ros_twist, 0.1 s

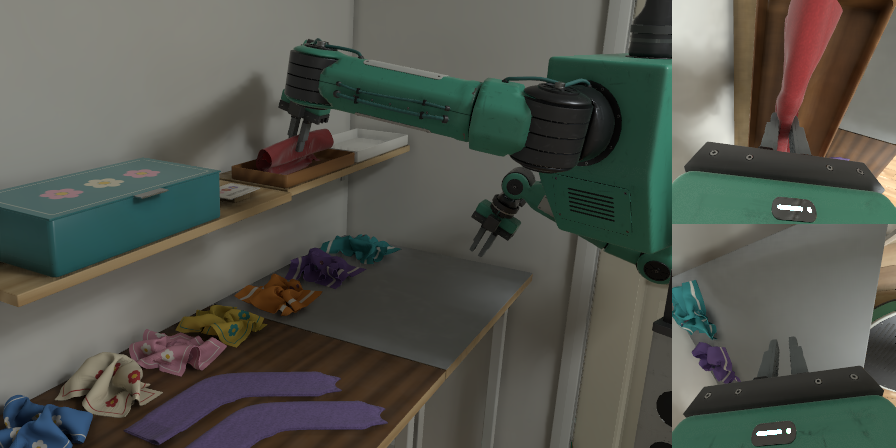R 547 -231 90, 39 14 -91, -86 -31 -41, 16. L 775 196 373, 25 9 -97, -91 -32 -26, 15. Base. Camera -526 1200 689, 72 -63 -30, -65 -76 3

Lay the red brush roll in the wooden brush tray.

right_twist: {linear: {x: 0.000, y: 0.000, z: 0.000}, angular: {x: 0.00, y: 0.00, z: 0.00}}
right_gripper: {position: 0.016}
left_twist: {linear: {x: 0.018, y: 0.013, z: -0.023}, angular: {x: 0.11, y: -0.18, z: 0.00}}
left_gripper: {position: 0.010}
cmd_vel: {linear: {x: 0.000, y: 0.000}, angular: {z: 0.00}}
